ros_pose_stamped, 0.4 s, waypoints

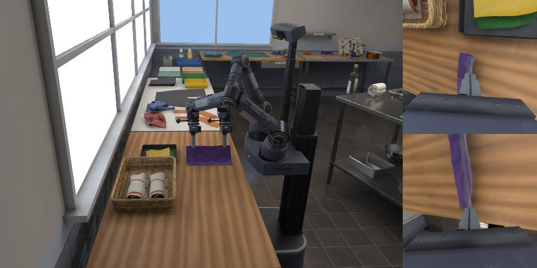R 329 69 91, 0 34 -94, -1 -94 -34, 2. L 511 68 91, -1 34 -94, -1 -94 -34, 2. Base. Camera 616 1813 905, -8 -92 -39, -100 8 2
right_pose: {position: {x: 0.3293, y: 0.0694, z: 0.0914}, orientation: {x: -0.985, y: 0.006, z: 0.002, w: 0.172}}
right_gripper: {position: 0.0021}
left_pose: {position: {x: 0.5110, y: 0.0680, z: 0.0909}, orientation: {x: -0.985, y: 0.003, z: 0.004, w: 0.172}}
left_gripper: {position: 0.0020}
base: {forward: 0.0000, left: 0.0000, turn_left: 0.000}

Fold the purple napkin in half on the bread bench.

right_pose: {position: {x: 0.3294, y: 0.0434, z: 0.0702}, orientation: {x: -0.973, y: 0.005, z: 0.001, w: 0.231}}
right_gripper: {position: 0.0051}
left_pose: {position: {x: 0.5107, y: 0.0415, z: 0.0698}, orientation: {x: -0.973, y: 0.003, z: 0.001, w: 0.231}}
left_gripper: {position: 0.0042}
